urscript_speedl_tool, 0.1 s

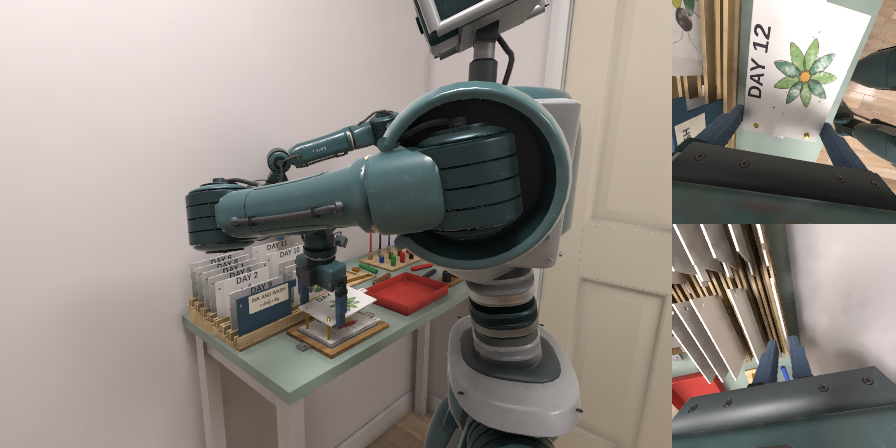R -168 282 1088, -8 99 9, -74 -11 67, 17. L -35 380 807, 0 99 11, 70 8 -71, 104. Base. Camera 452, 0 23 97, 100 1 0

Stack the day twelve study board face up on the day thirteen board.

speedl(in_tool([0.000, 0.000, 0.046, 0.00, 0.00, 0.00]), a=5) # right
rq_move(216) # right
speedl(in_tool([-0.005, 0.005, 0.076, -0.15, -0.13, 0.01]), a=5) # left
rq_move(34) # left
set_base([0.000, 0.000, 0.00])
